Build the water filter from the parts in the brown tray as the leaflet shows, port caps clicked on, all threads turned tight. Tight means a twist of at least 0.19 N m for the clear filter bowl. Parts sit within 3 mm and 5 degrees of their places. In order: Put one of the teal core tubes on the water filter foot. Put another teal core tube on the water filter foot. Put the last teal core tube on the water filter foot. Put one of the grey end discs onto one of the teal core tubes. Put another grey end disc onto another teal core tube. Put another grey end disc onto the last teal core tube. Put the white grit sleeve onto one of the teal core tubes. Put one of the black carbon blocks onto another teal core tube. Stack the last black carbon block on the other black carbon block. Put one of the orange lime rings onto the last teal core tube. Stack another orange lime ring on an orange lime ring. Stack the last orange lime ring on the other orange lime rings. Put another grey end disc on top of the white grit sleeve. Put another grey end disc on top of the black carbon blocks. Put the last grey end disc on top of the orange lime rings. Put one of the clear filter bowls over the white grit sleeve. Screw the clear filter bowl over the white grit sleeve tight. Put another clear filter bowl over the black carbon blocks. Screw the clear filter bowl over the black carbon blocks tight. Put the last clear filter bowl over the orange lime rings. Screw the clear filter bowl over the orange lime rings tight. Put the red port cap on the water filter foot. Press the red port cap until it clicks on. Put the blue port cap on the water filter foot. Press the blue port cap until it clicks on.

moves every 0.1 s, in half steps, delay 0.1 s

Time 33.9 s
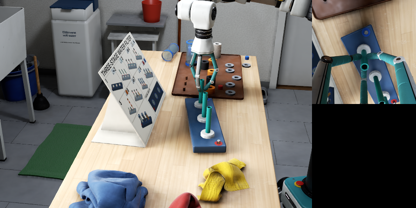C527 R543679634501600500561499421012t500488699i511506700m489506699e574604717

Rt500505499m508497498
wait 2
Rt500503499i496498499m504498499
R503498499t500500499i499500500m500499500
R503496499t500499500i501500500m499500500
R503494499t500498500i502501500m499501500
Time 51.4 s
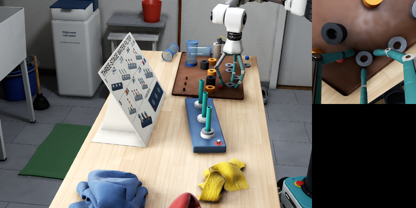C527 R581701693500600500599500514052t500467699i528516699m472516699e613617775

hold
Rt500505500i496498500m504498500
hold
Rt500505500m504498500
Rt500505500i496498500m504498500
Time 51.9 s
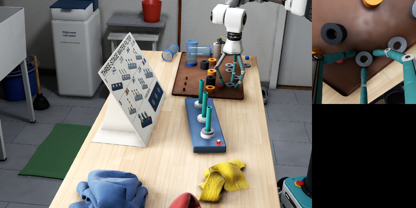C527 R581701693500600500599500514047t500471699i526515699m474515699e613618775

Rt500505500i496498500m504498500
Rt500505500i496498500m504498500
R503500497t500505500i497498500m504498500
Rt500502499m503498499
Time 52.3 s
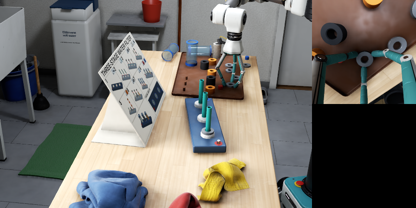C527 R581701693500600500599500514039t500477700i523514699m477514699e613618775

Rt500506498i492495498m508495498
Ri491495498m509495498
R502492496
R502476496t500506499m508495498
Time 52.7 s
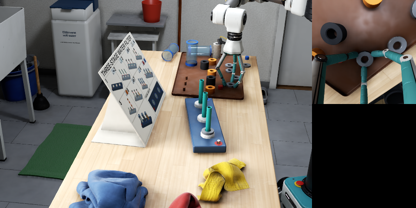C527 R581701693500600500599500514037t500478699i523513699m478513699e613618775

R499456488i491495498
R492436474e483476485
R482424448e457468465
R468420417e430462441
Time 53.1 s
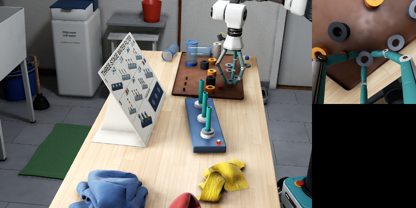C527 R581696692499600500599501514037t500478699i522513699m478513699e612616775

R459422393
R452426376
R451432369
R450434366
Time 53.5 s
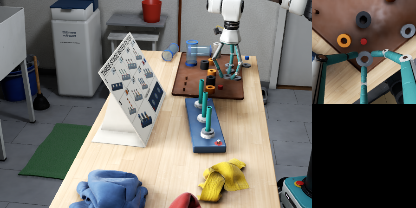C527 R575685678500600500599500514037t500478699i522513699m478513699e599610763

R450436365e423462381
R448436366
R449436364
R449438364
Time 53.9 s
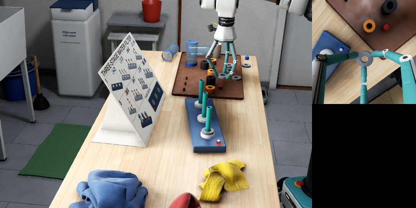C527 R566675658500600500599500514036t500478699i522513699m478513699e585604745

R450438365
R450438366
R450438366
R449440364
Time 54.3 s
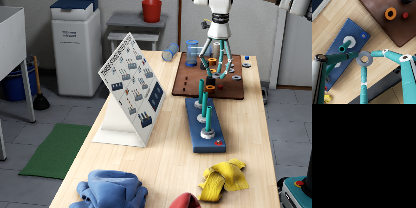C527 R556665635500600500599500514036t500478699i522513699m478513699e577599724

R449450364
R450466366
R457492383
R468522412
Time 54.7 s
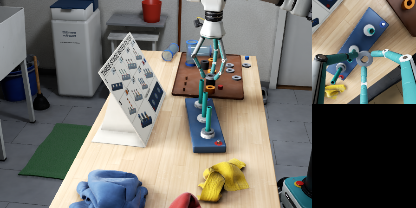C527 R547658615500600500599500514036t500478699i522513699m478513699e573595702

R480540442
R489544471
R497534488
hold
